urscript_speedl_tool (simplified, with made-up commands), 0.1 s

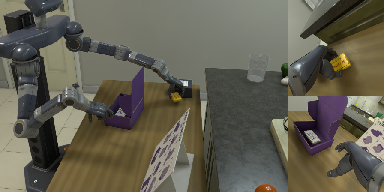R -219 881 1304, 3 96 29, 97 -9 20, 83, tips 15 -3 125, 24 95 126, 6 96 126, -10 40 66, -21 39 60. L 199 958 1666, 0 100 0, -97 0 -23, 50, tips 15 -13 124, 23 -77 125, 6 -77 125, -10 -40 60, -21 -40 55. Base. Camera 1008, 0 50 87, 100 0 0

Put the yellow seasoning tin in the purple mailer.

right: speedl(in_tool([0.000, 0.000, 0.000, 0.00, 0.00, 0.00]), a=5)
right: rq_move(34)
right: set_thumb([0.000, 0.000, 0.000])
right: set_index([0.000, 0.000, 0.000])
right: set_middle([0.000, 0.000, 0.000])
right: set_ring([0.000, 0.000, 0.000])
right: set_little([0.000, 0.000, 0.000])
left: speedl(in_tool([-0.012, 0.038, -0.080, 0.00, 0.00, 0.00]), a=5)
left: rq_move(163)
left: set_thumb([0.000, 0.000, 0.000])
left: set_index([0.000, 0.000, 0.000])
left: set_middle([0.000, 0.000, 0.000])
left: set_ring([0.001, -0.009, -0.025])
left: set_little([-0.003, -0.013, -0.019])
set_base([0.000, 0.000, 0.00])
